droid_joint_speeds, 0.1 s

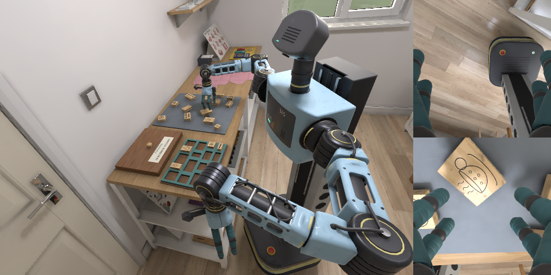R joints 101 116 -103 105 -95 88 -66, 273 -578 77, 0 0 -100, -57 -82 -1, 64, tips 18 -40 131, 19 40 131, -19 40 131, -19 -40 131. L joints 100 68 -89 112 97 -98 135, 431 286 181, 0 0 -100, 0 -100 0, 112, tips 19 66 131, 19 -66 131, -19 -66 131, -19 66 131. Torso joints 664. Base. Camera 464 582 777, -9 -77 -64, -97 22 -12

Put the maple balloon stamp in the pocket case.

[0.07, 0.08, 0.04, -0.60, -0.03, 0.04, -0.68, 0.42, 0.000, 0.000, 0.000, 0.000, 0.000, 0.000, 0.000, 0.000, 0.000, 0.000, 0.000, 0.000, 0.00, 0.00, 0.00, 0.00, 0.00, 0.00, 0.00, 0.00, 0.000, 0.000, 0.000, 0.000, 0.000, 0.000, 0.000, 0.000, 0.000, 0.000, 0.000, 0.000, 0.002, 0.000, 0.000, 0.00]
